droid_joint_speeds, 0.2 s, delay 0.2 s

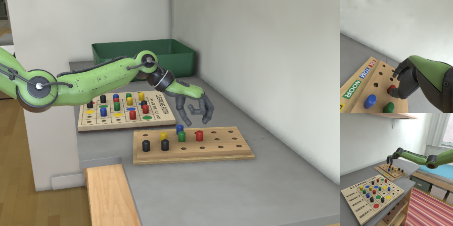R joints 35 36 62 -60 39, 625 -564 883, 15 -17 -97, 63 -75 22, 31, tips 15 24 124, 24 70 126, 6 70 125, -10 40 66. Torso joints 680. Base. Camera -211 -1211 1299, 70 63 -35, 66 -75 -1

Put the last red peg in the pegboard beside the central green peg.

[-0.02, 0.01, 0.00, 0.01, 0.01, 0.68, 0.000, 0.000, 0.000, 0.000, 0.000, 0.000, 0.000, 0.000, 0.000, 0.000, 0.000, 0.000, 0.000, 0.000, 0.000, 0.00]
